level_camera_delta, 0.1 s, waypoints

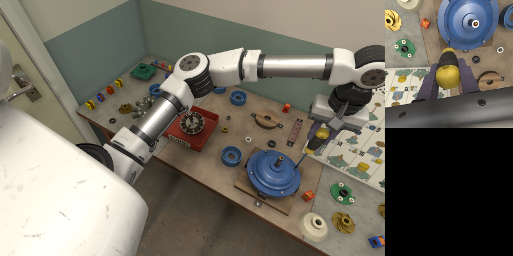R 340 473 352, -1 100 0, -91 -1 41, 30. Base. Camera 1499, 0 77 63, 100 1 0

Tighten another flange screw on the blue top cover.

R501505499499586500490 B500500500
